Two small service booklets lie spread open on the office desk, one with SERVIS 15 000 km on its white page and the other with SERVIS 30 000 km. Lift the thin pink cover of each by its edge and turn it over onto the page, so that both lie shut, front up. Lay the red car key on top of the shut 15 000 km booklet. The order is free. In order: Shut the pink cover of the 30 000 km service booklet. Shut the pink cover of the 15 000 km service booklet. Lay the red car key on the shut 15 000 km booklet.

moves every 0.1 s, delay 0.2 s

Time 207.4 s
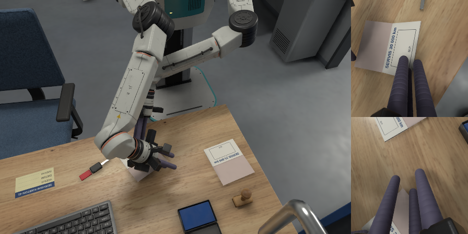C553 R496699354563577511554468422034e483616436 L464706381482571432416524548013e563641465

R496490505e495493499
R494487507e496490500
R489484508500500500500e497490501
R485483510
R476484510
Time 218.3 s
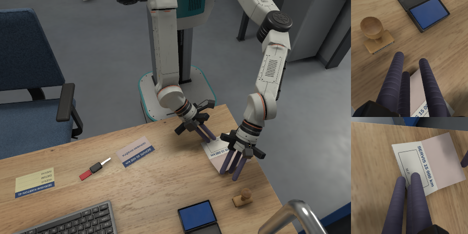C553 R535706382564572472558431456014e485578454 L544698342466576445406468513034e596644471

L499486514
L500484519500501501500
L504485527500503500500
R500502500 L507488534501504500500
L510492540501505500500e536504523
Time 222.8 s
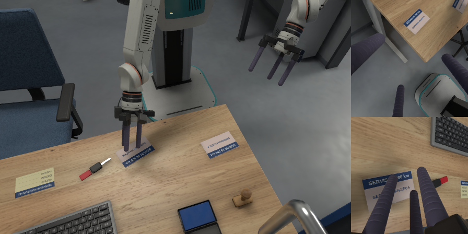C553 R457691362486576437476435427043e484567464 L583665422460577450408468524116e655631538

R469501488500519502500
R469502489500519502500
R470502490500519502500
R475503492500518502500
R480504494500517502500
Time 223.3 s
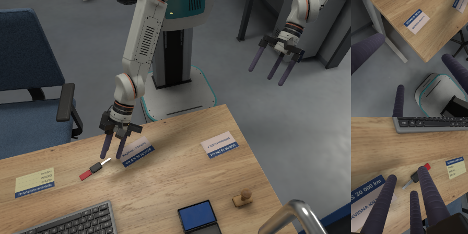C553 R440692356462576447453435440046e491578458 L582665421460577450408468524116e655631538

R487504497500513501500
R494503499500508501500
R497501501
hold
R499500501
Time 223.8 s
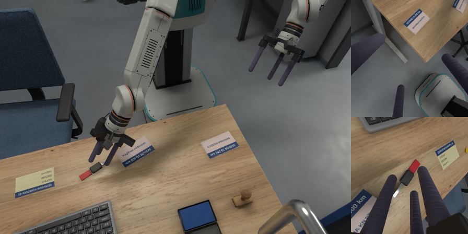C553 R434694354451575456444434450046e495586454 L582665421460577450408468524116e655631538

hold
hold
hold
R498499500
hold
hold
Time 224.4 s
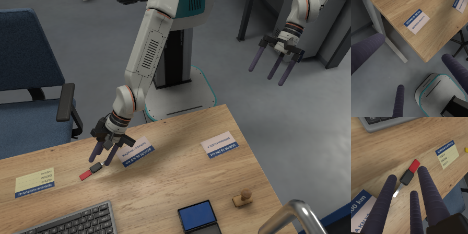C553 R434694354451575456444434450046e495586454 L583665421460577450408468524116e655631538

hold
R495502499
R490506498500501500500
R486512496
R484516495500501499500e494518486
R487518496500501499500e496519487
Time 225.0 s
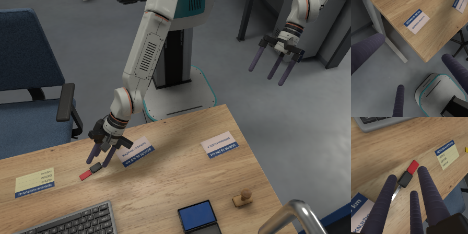C553 R430697352450575457443434451046e493588451 L582665421460577450408468524116e655631538

R491518498500501500500
R495513500 L499499501
R498508500500500500476
R500503500
R499502501
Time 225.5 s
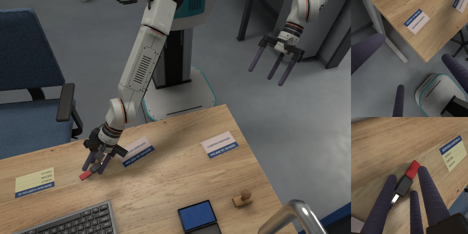C553 R426705351450576458442434451044e492595447 L582665421460577450408468524116e655631538

hold
hold
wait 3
R499499501e503504500
R499493501
R500485501
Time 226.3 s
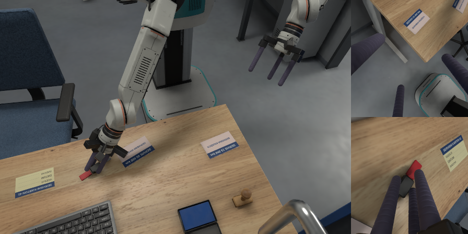C553 R426706351450576458442435451031e492596447 L582665421460577450408468524116e655632538

R499477501
R499475501
R499483500
R499494500
hold
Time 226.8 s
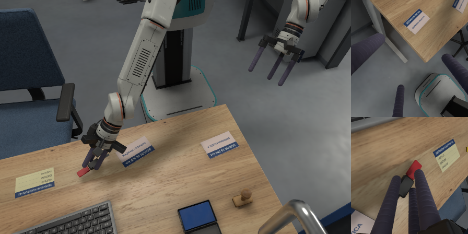C553 R426696351450575458442434451031e492590450 L582665421460577450408468524116e655631538

hold
hold
hold
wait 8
R503498502500497500500
R509497502500494500500
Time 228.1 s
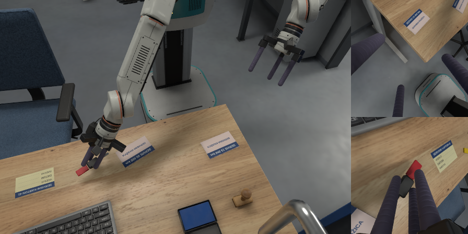C553 R426696351450576458442435451031e492590450 L582665421460577450408468524116e655631538

R516496503500489500500
R523495503500484500500
R527495505500482499500
R529495505500481499500
R529496504500481499500
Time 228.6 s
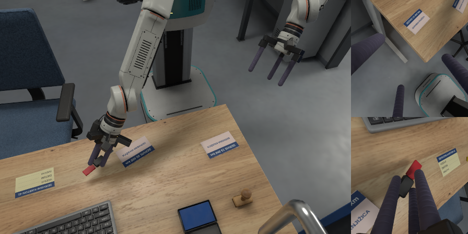C553 R435695352459575449453434441031e491582454 L582665421460577450408468524116e655631538

R529497504500481499500
R529498505500480499500
R530497506500480499500
R530497506500481499500
R529497505500481499500
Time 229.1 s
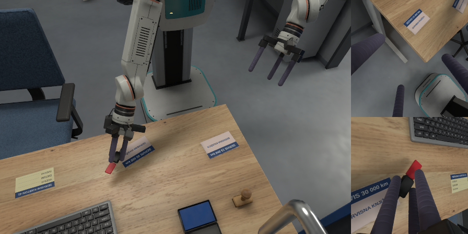C553 R451693354480576438477434428031e482571458 L582665421460577450408468524116e655632538

R529498506500481500500
R530498506500480499500e474492498
R530498507500480499500e471494496
R529498507500481499500e466495495
R529498506500481499500
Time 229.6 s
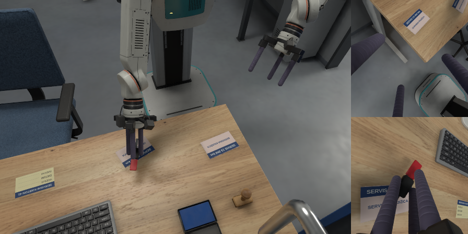C553 R468692357504576435505434425031e469565459 L582665421460577450408468524116e655632538

R529499507500480500500
R529499508500480500500
R529499508500481499500
R529499508500481499500
R528499508501481499500
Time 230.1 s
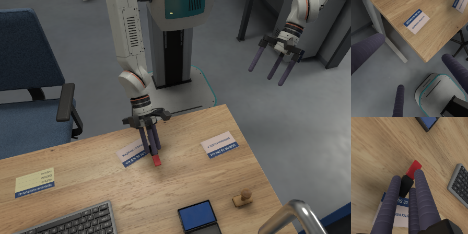C553 R487692361529575441534434433031e450565456 L582665421460577450408468524116e655632538

R526499508501482499500
R524500507500483500500
R525500508500483500500
R528500509500482499500
R528500509500481499500
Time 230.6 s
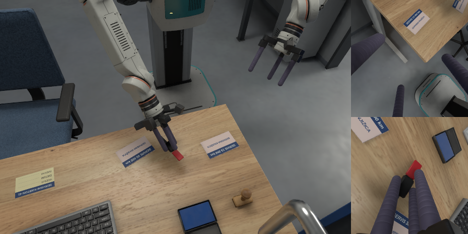C553 R500692365545576453553435446031e424578450 L582665421460577450408468524116e655632538

R527500509500480499500
R527501510500480499500
R527501510500481499500
R528502511500481499500
R529502511501481499500
